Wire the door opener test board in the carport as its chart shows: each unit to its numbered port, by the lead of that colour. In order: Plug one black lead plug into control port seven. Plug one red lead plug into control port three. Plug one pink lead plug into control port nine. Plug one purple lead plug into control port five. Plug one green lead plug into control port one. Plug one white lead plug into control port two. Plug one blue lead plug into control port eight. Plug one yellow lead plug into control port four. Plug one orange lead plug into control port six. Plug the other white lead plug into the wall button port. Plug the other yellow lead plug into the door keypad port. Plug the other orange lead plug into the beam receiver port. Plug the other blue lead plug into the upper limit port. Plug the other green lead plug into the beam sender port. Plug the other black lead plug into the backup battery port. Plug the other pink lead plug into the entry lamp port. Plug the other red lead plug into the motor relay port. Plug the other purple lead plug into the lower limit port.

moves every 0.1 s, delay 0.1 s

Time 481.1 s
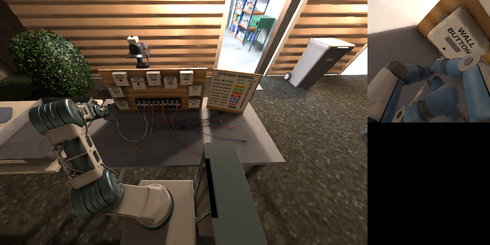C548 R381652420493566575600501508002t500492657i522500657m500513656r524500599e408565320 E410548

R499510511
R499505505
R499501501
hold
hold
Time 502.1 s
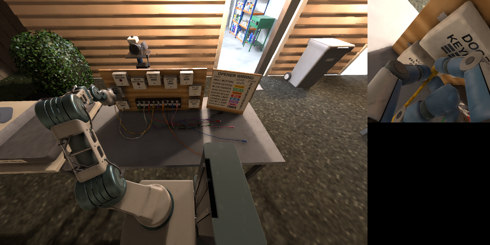C548 R382631433494566575600500508001t500491657i525500658m500511656r524500599e412562323 E410548

R501500507
hold
hold
hold
R501499504
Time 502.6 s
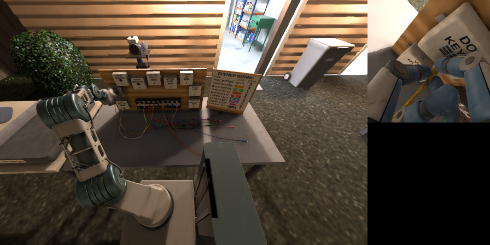C548 R382631433494566575600500508002t500491657i525500658m500511656r524500599e412562324 E410548

R501499503
R501499501
R501499499
hold
R501500500
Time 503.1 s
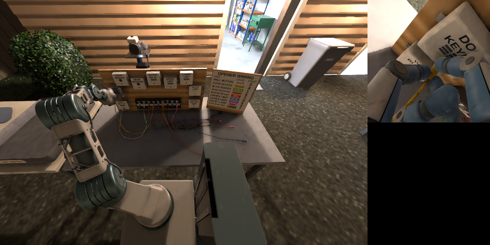C548 R382630433494566575600500508002t500491657i525500658m500512656r524500599e412562322 E410548

hold
hold
Rt500491499m500506500
hold
Rt500491499m500506500
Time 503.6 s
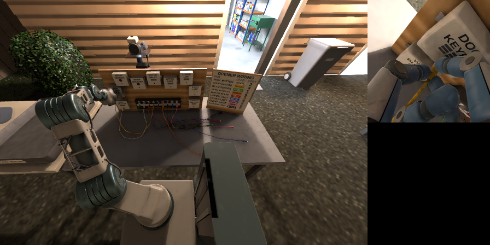C548 R382630433494566575600500508004t500489657i525500658m500513656r524500599e412562322 E410548

Rt500492501m500507501
Rt500496502m500504501
Rt500499502m500502501
Rt500502501m500500501
Rt500502500
hold
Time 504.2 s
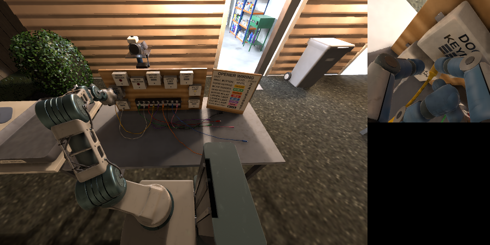C548 R382630433494566575600500508022t500480658i525500658m500521657r524500599e412562322 E410548

hold
R500496495
R501491489
R504483478500501500500
R509479469499502499500
R522483463497506499500
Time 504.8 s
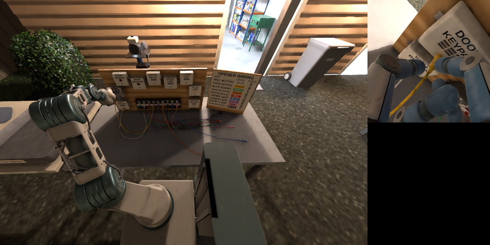C548 R383627427494566575600501507022t500480658i525500658m500521658r524500599e413558317 E410548

R535492461494510500500
R543500462493513500500
R546505464492514500500
R547507465492514500500
R548507465492515501500
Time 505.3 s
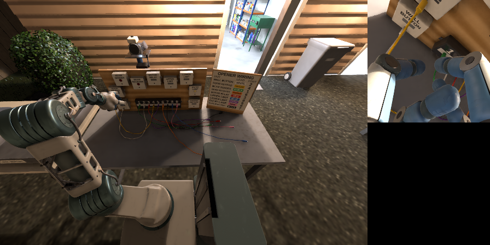C548 R401623407507572569599501490021t500480658i525500658m500521658r524500599e420550301 E410548

R548506465492515501500
R548507465492515501500
R549507466493515502500
R550507468493515502500
R551507471492515503500
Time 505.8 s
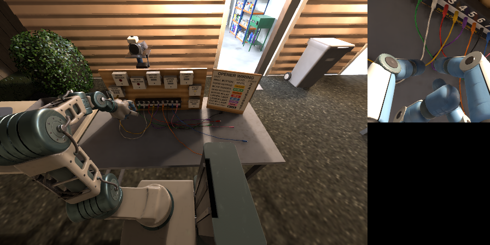C548 R427627388521581555593501464021t500480658i525500658m500521658r524500599e427546288 E410548

R553508475492516504500
R555508478492516504500
R555508480492516504500
R556508481493517505500
R556508482493517505500
